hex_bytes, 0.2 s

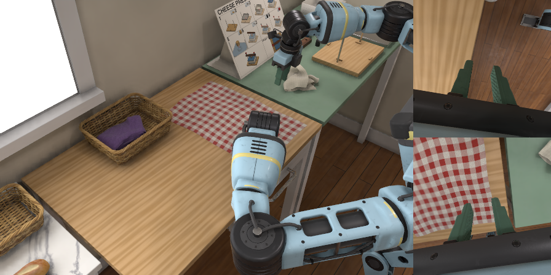R 260 731 1098, -8 100 6, 64 1 77, 30. L 134 783 664, 0 100 0, 78 0 -63, 30. Base. Camera 1687, 0 68 74, 100 0 0

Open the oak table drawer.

800800800800800800B9F800800800800800800BB37CD798800
